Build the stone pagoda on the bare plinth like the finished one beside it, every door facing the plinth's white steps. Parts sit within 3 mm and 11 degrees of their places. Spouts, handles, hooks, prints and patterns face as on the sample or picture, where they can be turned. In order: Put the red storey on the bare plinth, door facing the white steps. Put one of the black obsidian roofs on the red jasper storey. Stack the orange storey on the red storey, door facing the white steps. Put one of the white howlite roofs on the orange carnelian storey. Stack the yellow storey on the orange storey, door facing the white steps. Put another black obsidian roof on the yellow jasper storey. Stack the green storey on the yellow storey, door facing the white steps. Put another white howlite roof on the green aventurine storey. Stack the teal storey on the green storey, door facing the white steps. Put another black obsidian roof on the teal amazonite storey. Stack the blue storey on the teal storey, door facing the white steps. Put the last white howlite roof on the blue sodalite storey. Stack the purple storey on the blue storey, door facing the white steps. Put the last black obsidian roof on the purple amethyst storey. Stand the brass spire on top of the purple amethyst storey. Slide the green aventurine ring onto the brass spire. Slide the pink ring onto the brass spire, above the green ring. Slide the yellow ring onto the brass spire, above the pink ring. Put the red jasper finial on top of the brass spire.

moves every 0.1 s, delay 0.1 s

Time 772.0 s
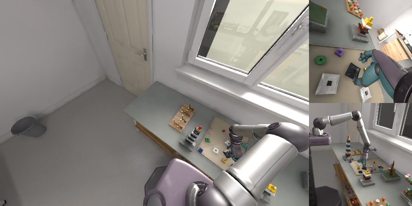C552 R648715292500600500525500403061t515509624i524585625m507585625r490540566l478539559e615587281

R499525500
R499522500
R499516500
hold
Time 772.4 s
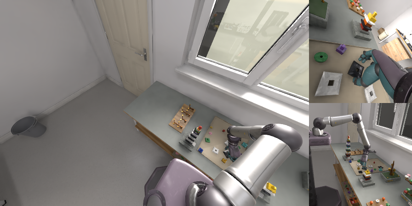C552 R648723292500600500525500403061t515509624i524585625m507585625r490540566l478539559e616594283

hold
hold
Rt500507500i500495500m500495500
R500501500
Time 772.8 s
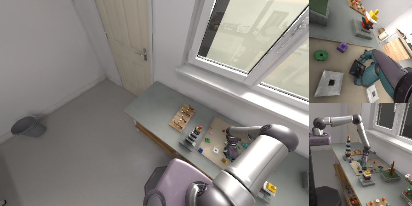C552 R648724292500600500525500403059t515510624i524584625m506585625r490540566l478539559e616595283

Ri500495500
Rt500499500i500495500m500495500
Ri500495500m500495500
Ri499500500
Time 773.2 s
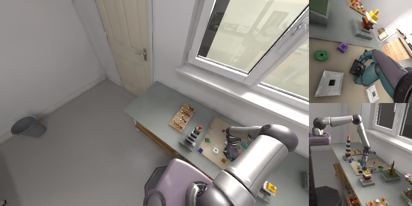C552 R648724292500600500525500403052t515513624i524580625m506581625r490540566l478539559e616595283

Ri500501500m500495500
Rm500495500
hold
Rm500495500
Rm500495500
hold
Rt500501500m500499500
